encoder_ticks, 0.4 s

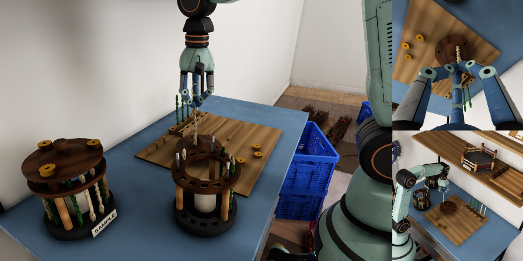R joints -2 0 99 0 68 -2, 416 18 1019, 2 1 -100, 100 7 2, 2, tips 0 -6 145, 9 4 146, -11 5 146. Torso joints 154. Base. Camera 103 558 1258, 44 -77 -47, -87 -50 0
2021,2053,3178,2047,2822,2031,2,0,-6,145,9,4,146,-11,5,146,154,0,0,2048

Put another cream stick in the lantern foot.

1915,1986,3188,2028,2886,1810,0,0,-3,143,1,2,143,-5,3,142,154,0,0,2048
